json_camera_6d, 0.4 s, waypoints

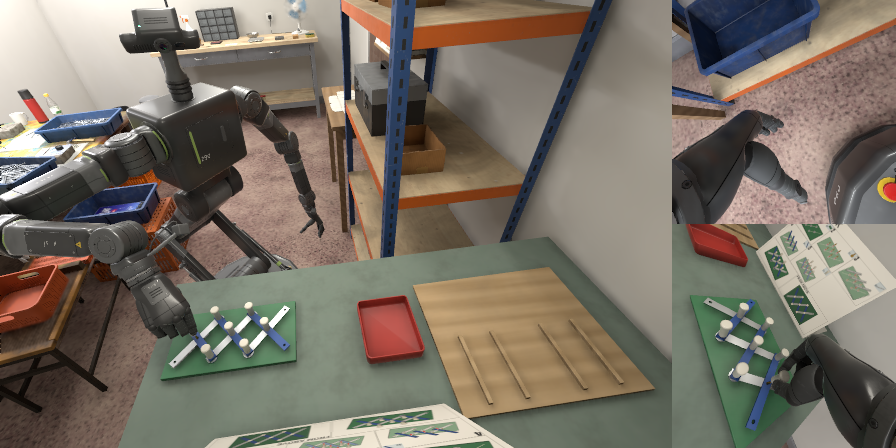R -309 219 640, 8 77 63, 70 41 -59, 2, tips 16 34 124, 16 57 126, 7 44 66, -10 42 58, -22 41 53. L -140 53 1694, -42 84 35, -84 -21 -50, 96, tips 15 12 123, 21 -106 124, 4 -106 125, -13 -107 122, -28 -104 102. Base. Camera 1472, -6 -76 -65
{"right": {"position": [-0.309, 0.219, 0.640], "rotation": [0.710, -0.485, 0.510, 0.700, 0.407, -0.587], "gripper": 0.002, "thumb": [0.016, 0.034, 0.124], "index": [0.016, 0.057, 0.126], "middle": [0.007, 0.044, 0.066], "ring": [-0.010, 0.042, 0.058], "little": [-0.022, 0.041, 0.053]}, "left": {"position": [-0.140, 0.053, 1.694], "rotation": [0.345, 0.502, -0.793, -0.841, -0.210, -0.498], "gripper": 0.096, "thumb": [0.015, 0.012, 0.123], "index": [0.021, -0.106, 0.124], "middle": [0.004, -0.106, 0.125], "ring": [-0.013, -0.107, 0.122], "little": [-0.028, -0.104, 0.102]}, "base": [0.000, 0.000, 0.000]}

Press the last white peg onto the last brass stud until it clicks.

{"right": {"position": [-0.308, 0.226, 0.646], "rotation": [0.711, -0.484, 0.510, 0.699, 0.409, -0.586], "gripper": 0.000, "thumb": [0.017, 0.045, 0.121], "index": [0.018, 0.046, 0.122], "middle": [0.007, 0.044, 0.064], "ring": [-0.010, 0.043, 0.056], "little": [-0.022, 0.042, 0.051]}, "left": {"position": [-0.140, 0.053, 1.694], "rotation": [0.345, 0.502, -0.793, -0.841, -0.210, -0.499], "gripper": 0.096, "thumb": [0.015, 0.012, 0.123], "index": [0.021, -0.106, 0.124], "middle": [0.004, -0.106, 0.125], "ring": [-0.013, -0.107, 0.122], "little": [-0.028, -0.104, 0.102]}, "base": [0.000, 0.000, 0.000]}
